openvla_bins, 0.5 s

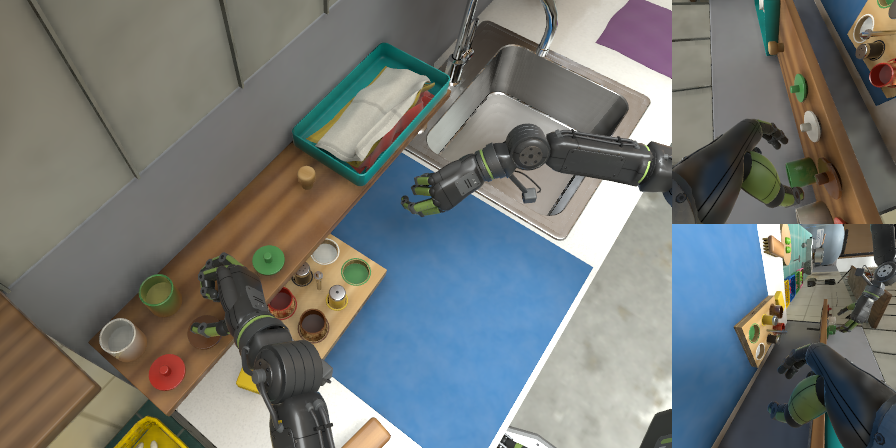R 160 -63 1017, -61 -7 79, -58 71 -39, 43, tips 15 18 125, 24 75 125, 6 76 125, -10 40 66, -21 39 60. L -193 113 766, -82 15 56, -13 90 -43, 67, tips 15 -6 125, 24 -87 126, 6 -88 126, -10 -40 66, -22 -40 59. Base. Camera 1038, 0 -48 -88

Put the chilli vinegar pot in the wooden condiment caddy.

128 128 128 128 128 128 114 128 128 128 128 128 128 128 128 128 128 128 128 128 128 128 113 124 133 128 128 128 179 128 128 128 128 128 128 128 128 128 128 128 128 128 128 128 128 128 128
